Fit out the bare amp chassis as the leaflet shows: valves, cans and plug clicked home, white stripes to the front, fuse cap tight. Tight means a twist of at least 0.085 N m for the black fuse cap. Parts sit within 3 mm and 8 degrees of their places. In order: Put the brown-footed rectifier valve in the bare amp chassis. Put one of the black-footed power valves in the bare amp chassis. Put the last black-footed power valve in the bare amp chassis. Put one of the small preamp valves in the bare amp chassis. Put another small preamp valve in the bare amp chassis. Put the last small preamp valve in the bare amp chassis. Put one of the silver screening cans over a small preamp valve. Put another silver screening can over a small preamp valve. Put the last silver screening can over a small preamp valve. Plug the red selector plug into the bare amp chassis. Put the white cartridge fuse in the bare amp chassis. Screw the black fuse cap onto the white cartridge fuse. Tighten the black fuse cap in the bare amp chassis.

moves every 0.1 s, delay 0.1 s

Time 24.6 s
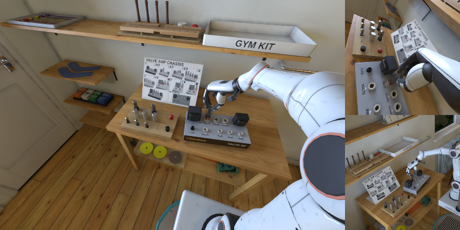C548 R550629381498600506440494580017t521547676i534584679m508586678r486561579l469559572e549536258 E519547

hold
R500497498t502518495i498491497m500491496
R500499498t500501500i500501500m500500501
Rt500499500m500501500
Rt500499500i500502500m500502500
Rt500499499m500502499
Rt500498499i500502499m500502499
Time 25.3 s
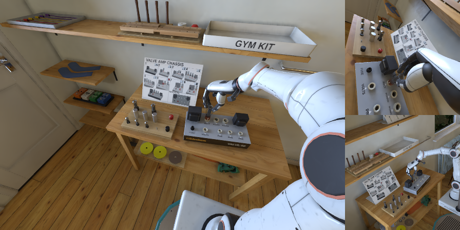C548 R550629381499600506440494580022t521545677i535587679m508589679r486561579l469559572e549536258 E519547

Rt500492499i500510499m500508499r500498505l501498504
Rt500492500i499510499m501510499l500498504
Rt500495501i499507500m501506500r500498510l501497508
Rm501500500r500498507
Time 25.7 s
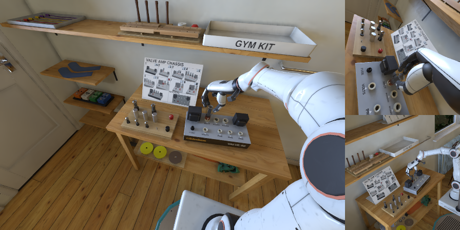C548 R550629381499600506440494580039t521537676i534596678m508598678r486559585l469557577e549536258 E519547

R501492499r500500505l500500505
R501483499r500500503l500500502
R498479500r500500503l500500503
R494482501501500500500t500498500i500501500m500501500
